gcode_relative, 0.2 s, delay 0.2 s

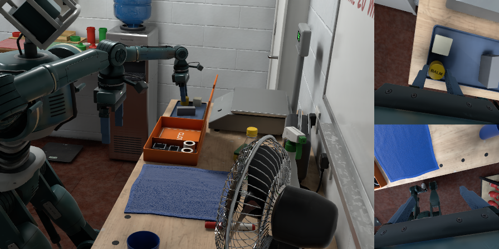R 351 -224 1122, 0 0 -100, 0 -100 0, 110. L 421 685 919, 14 1 -99, -1 -100 -1, 41. Base. Camera 685 -1337 1612, -11 92 -38, 99 14 4

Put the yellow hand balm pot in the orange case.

T2 G91 G1 X0.0 Y0.1 Z11.9 A0.0 B0.0 C0.0 S32.2
